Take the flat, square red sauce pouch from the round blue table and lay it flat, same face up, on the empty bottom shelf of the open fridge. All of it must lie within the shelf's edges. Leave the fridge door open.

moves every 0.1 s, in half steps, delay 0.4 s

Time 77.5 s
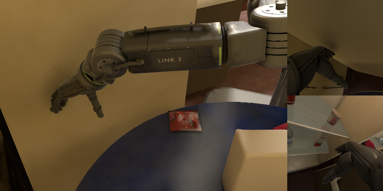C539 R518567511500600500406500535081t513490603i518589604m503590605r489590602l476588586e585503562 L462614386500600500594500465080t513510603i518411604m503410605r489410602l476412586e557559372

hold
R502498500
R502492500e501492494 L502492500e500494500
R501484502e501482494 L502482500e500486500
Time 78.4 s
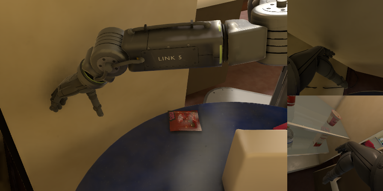C539 R518565511500600500406500535081t513490603i518589604m503590605r489590602l476588586e589499558 L462613385500600500594500465080t513510603i518411604m503410605r489410602l476412586e557558372

R502440500e500448500 L501440502e500448500
R502446500e499450498 L501446502e498452500
R502448500e498450500 L502448500e498452500
R502446500e499450498 L502446500e500450500
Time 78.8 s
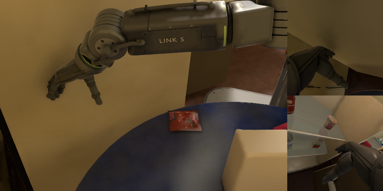C539 R519556511500600500406500535081t513490603i518589604m503590605r489590602l476588586e589491559 L462603385500600500594500465080t513510603i518411604m503410605r489410602l476412586e557550372

R502448500e498450500 L504448501e500452500
R504448501e499450498 L504446501e500452500
R503452503e499450498 L502450500e498452500
R503450503e499450498 L502448500e498452500
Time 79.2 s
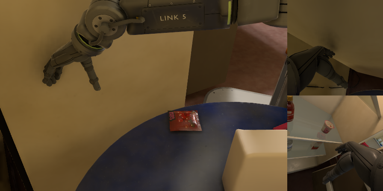C539 R518546511500600500406500535081t513490603i518589604m503590605r489590602l476588586e589482559 L462593386500600500594500465080t513510603i518411604m503410605r489410602l476412586e557541372

R501450502e498450500 L502448500e498452500
R502450500e496450499 L501448502e498452500
R502448500e497450497 L501448502e498450500
R504448501e499450498 L502448500e498452500
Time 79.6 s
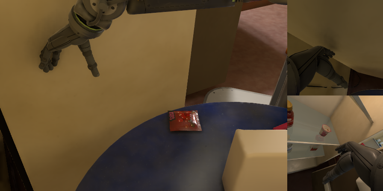C539 R519537511500600500406500535081t513490603i518589604m503590605r489590602l476588586e589473559 L462585385500600500594500465080t513510603i518411604m503410605r489410602l476412586e557532372

R504448501e499450498 L504446501e500452500
R504450501e498450500 L504448501e500452500
R502452500e497450497 L504450501e498452500
R502460500e495450497 L502458500e498454501
